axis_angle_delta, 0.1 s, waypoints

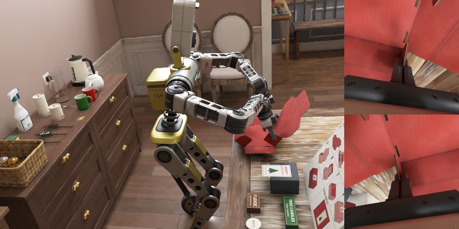R 477 -79 63, 34 -4 -94, 4 100 -3, 2. L 477 133 62, 33 3 -94, -3 100 2, 2. Base. Camera 396 -1500 996, -25 85 -47, 97 20 -15

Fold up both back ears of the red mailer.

right position: 2.0 1.2 -0.6; rotation: -0.07 -0.99 -0.13 22.0; gripper: 0.0
left position: 2.1 1.0 -0.6; rotation: 0.07 -0.99 0.12 22.3; gripper: 0.0
base: 0.0 0.0 0.0
